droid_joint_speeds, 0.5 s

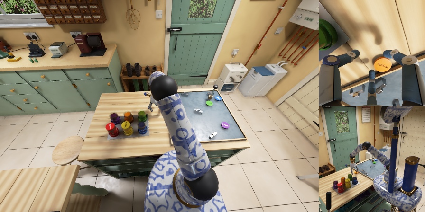R joints -25 48 -18 85 17 49 63, 584 126 45, 1 0 -100, 49 -87 1, 64, tips 0 -41 146, 34 20 146, -34 20 146. Torso joints 582. Base. Head -4 50. Camera 17 145 742, 64 -5 -77, -8 -100 0

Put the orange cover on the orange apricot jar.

[0.02, 0.01, -0.14, -0.02, 0.12, 0.05, 0.41, 0.54, 0.000, 0.000, 0.002, 0.005, 0.003, 0.000, -0.005, 0.002, 0.000, 0.000, 0.000, 0.000, 0.000, 0.00, 0.00]
